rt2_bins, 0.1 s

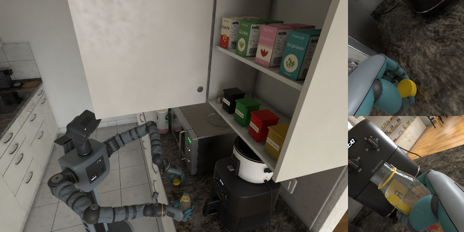R 660 117 94, 34 93 -13, 94 -34 0, 11, tips 15 28 122, 21 58 123, 4 49 123, -12 55 120, -27 70 108. L 505 243 40, 0 0 -100, -74 -68 0, 31, tips 11 -24 124, 16 -70 126, 3 -71 125, -12 -62 122, -27 -64 109. Camera 929 -511 1025, -43 74 -51, 87 50 -1

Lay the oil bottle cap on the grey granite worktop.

0 133 123 128 128 128 128 255 128 128 128 128 128 128 128 128 128 128 128 128 128 128 128 128 128 123 128 128 128 214 128 128 128 128 128 128 128 128 128 128 128 128 128 128 128
